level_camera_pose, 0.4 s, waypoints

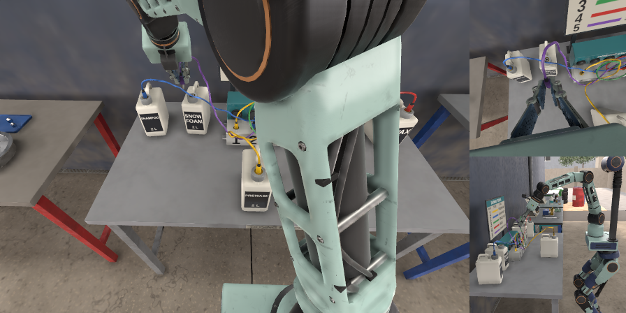R -157 326 597, -5 83 56, 99 0 10, 14. Base. Camera 1450, 0 75 66, 100 0 0
R461582399495583556599500510014 B500500500

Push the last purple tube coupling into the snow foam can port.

R461596427471561574593500536001
